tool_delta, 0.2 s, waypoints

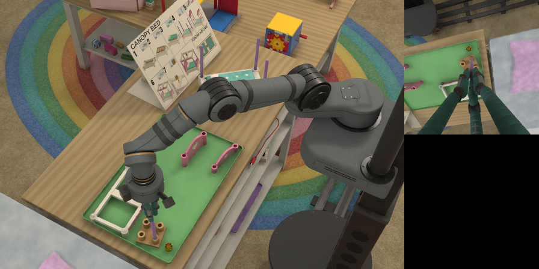R -159 1307 741, 1 100 -1, 2 -1 -100, 10. Base. Camera 1496, -1 78 62, 100 1 0

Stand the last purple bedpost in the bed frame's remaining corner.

R500500483500500500490
